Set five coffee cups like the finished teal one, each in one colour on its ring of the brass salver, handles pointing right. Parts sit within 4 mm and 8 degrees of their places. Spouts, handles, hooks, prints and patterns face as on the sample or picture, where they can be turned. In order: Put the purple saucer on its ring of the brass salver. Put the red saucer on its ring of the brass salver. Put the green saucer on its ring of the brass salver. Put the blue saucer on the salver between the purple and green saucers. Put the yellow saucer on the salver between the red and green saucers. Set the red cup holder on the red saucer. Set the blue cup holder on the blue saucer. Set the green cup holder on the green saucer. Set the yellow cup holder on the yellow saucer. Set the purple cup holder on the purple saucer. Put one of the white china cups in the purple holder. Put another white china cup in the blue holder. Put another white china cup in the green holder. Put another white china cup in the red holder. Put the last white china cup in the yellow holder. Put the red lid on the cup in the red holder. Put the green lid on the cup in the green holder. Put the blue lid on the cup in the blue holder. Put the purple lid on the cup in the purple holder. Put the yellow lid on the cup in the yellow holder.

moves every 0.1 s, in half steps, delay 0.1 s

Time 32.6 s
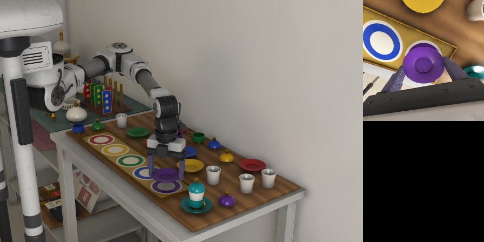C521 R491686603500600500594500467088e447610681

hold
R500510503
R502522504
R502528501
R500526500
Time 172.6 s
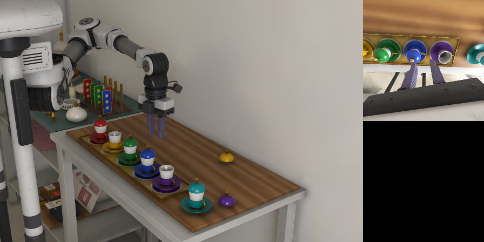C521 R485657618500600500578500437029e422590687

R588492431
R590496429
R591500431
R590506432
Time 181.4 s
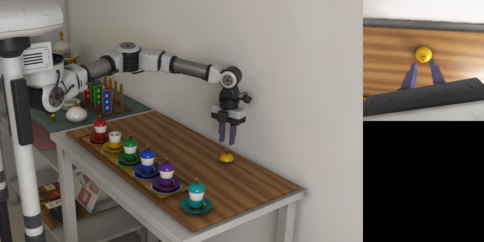C521 R542678651499600500578500437030e456609675

hold
hold
R501514498
R501530498
R500538500
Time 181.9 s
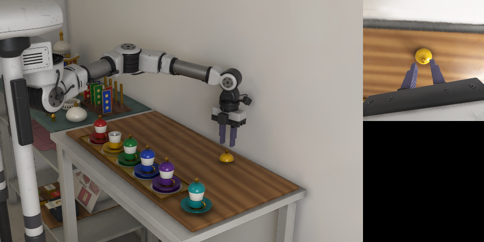C521 R543680651500600500578500437030e456610675

R502534501
R500524500
R500514500
hold
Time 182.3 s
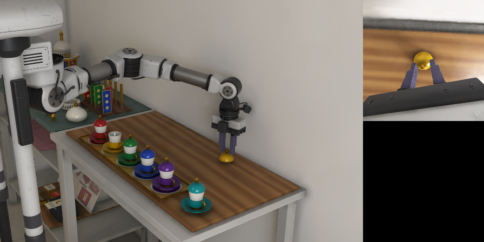C521 R543687651500600500578500437030e456613675

hold
R501500498500500500478
hold
R500500500
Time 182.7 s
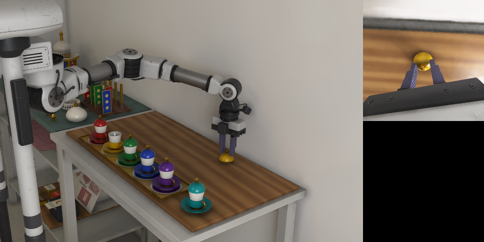C521 R543687651500600500578500437030e456614674

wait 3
R500500500500500500496
hold
hold
R500484500
R497464500
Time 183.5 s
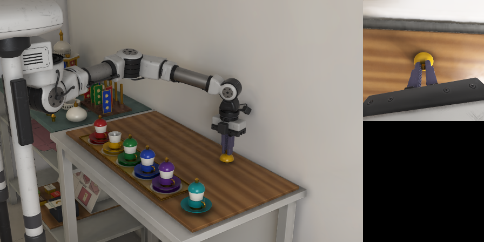C521 R543687651500600500578500437011e456614674

R486438502
R469420505
R443420513
R421430516
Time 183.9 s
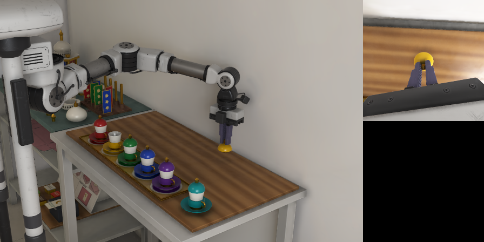C521 R540675652500600501578500437011e453607677

R404450519e412458542
R393466520e404462539
R390478521
R387488521
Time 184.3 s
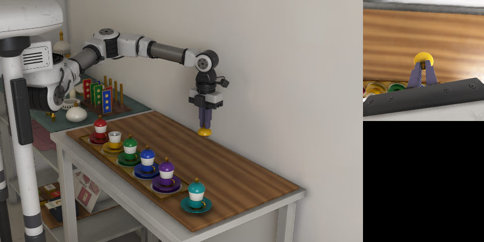C521 R520664656501600501578500437011e434597685

R387496521
R387500521
R387500521
R387500521
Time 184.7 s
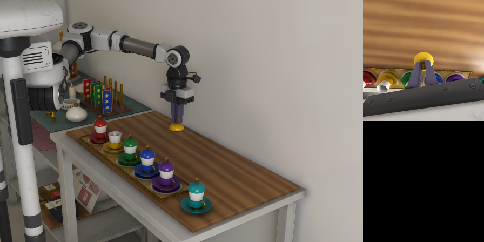C521 R496662660501600501578500437011e411594691

R387502521
R387504521
R386506523
R389508522
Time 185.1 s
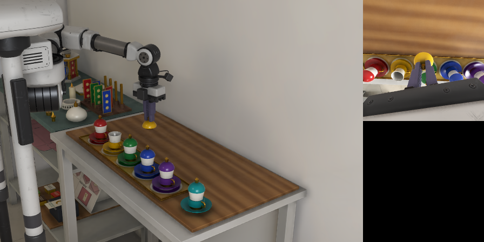C521 R472662665500600501578500437011e385594690

R396512520
R407516518
R430518513
R454518508
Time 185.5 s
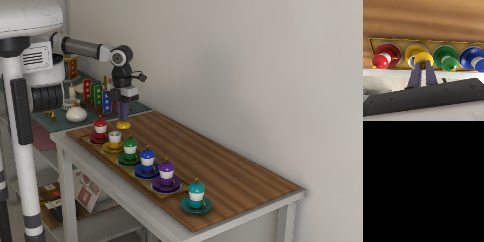C521 R449665669500600501578500437011e360596682

R479514505
R494508501
hold
hold
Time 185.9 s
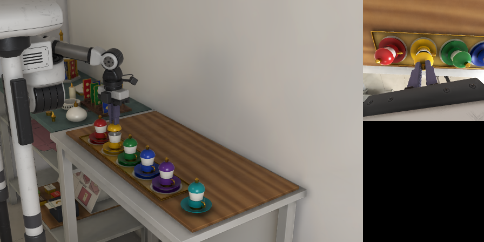C521 R443668671500600501578500437011e353598679

hold
R502508501
R500518503
R500522503
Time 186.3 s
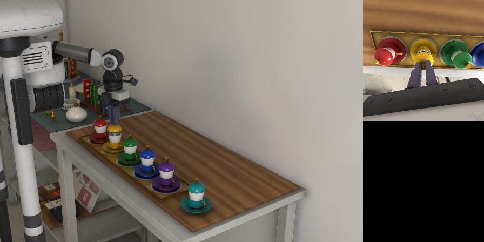C521 R443669671500600500578500437011e353598679

R502520501
R501512498
R500506500500500500519
hold
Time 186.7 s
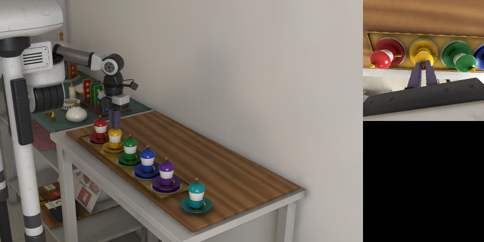C521 R443672671500600500578500437011e354600680

R500502500
R500502500
hold
hold
R500486500
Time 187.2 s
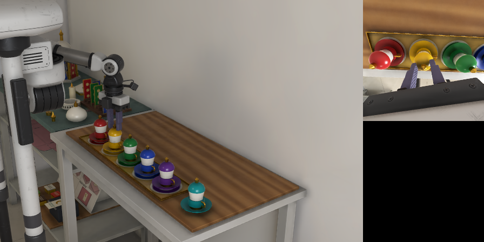C521 R443673671500600500578500437030e354600680

R500470500500500500540
R500450500500500500540
R500432500498500499540
R502418501500500500540
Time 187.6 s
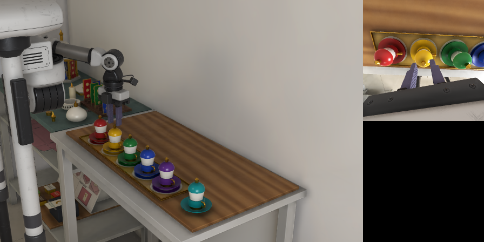C521 R443666671500600500578500437030e353597679

R503410502500500500540
R510416507499500502540
R519430514499500502537
R531458523
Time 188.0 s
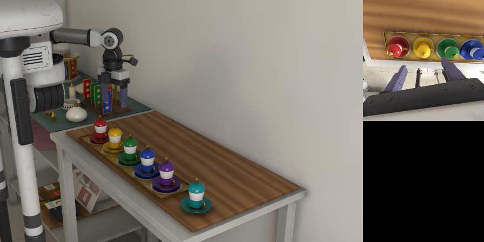C521 R444648672500600500578500437087e353590676

R537482527
R534498525
R526504519e524494511
R514504511
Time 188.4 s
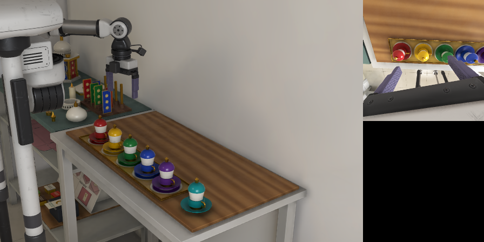C521 R451642677500600500578500437110e361587679

hold
hold
hold
hold
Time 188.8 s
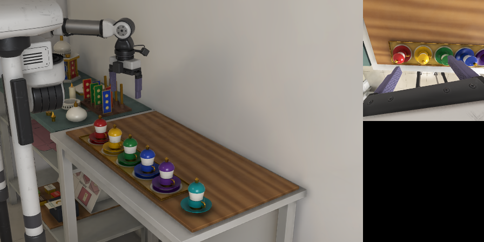C521 R453643678500600500578500437110e362586680

hold
hold
hold
hold
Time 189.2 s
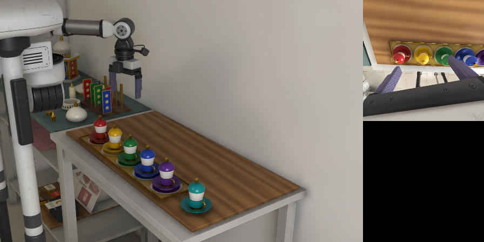C521 R453643678500600500578500437110e362587680

hold
hold
hold
hold
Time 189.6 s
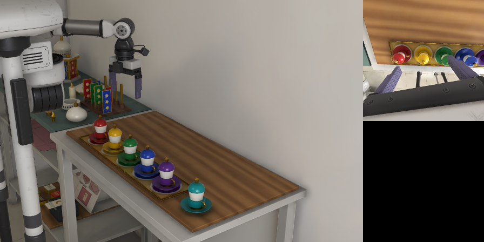C521 R453643678500600500578500437110e362587680

done
